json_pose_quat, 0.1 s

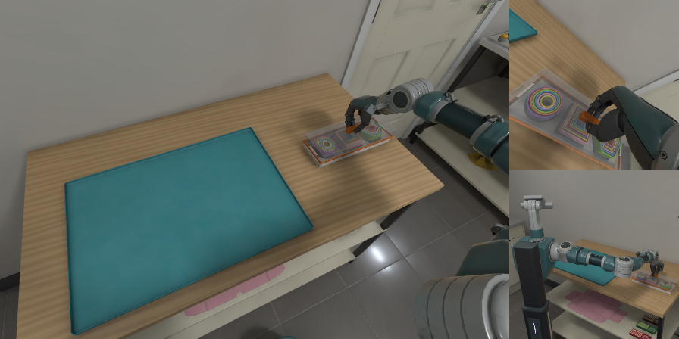R 367 -682 903, 0 -2 -100, 90 -43 1, 12, tips 14 32 124, 24 58 125, 6 58 125, -10 43 56, -22 42 51. Base. Camera 231 10 1493, 36 -47 -80, -77 -64 3
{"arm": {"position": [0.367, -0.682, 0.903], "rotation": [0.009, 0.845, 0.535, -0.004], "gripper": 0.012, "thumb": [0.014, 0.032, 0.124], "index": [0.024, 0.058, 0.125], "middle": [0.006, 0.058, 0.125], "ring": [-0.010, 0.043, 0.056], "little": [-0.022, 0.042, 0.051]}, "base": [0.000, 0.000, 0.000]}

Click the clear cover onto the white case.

{"arm": {"position": [0.366, -0.681, 0.902], "rotation": [0.011, 0.846, 0.533, -0.005], "gripper": 0.000, "thumb": [0.015, 0.043, 0.121], "index": [0.023, 0.053, 0.124], "middle": [0.006, 0.053, 0.123], "little": [-0.021, 0.042, 0.051]}}
